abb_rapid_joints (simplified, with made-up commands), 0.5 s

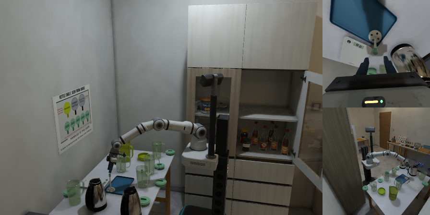R joints -39 68 48 0 47 -1, 683 501 191, 23 18 -96, -63 77 0, 44. Torso joints 600. Base. Camera -351 2201 1255, 31 -91 -27, -95 -33 -1
MoveAbsJ [-38.8,68.2,47.9,0.0,46.9,-0.6], v10, fine, tool0;
g_MoveTo 43.5;
Set_torso [599.7];
Set_base [0.0,0.0,0.0];

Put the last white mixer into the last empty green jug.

MoveAbsJ [-38.8,72.4,46.0,-0.6,44.8,-0.3], v100, fine, tool0;
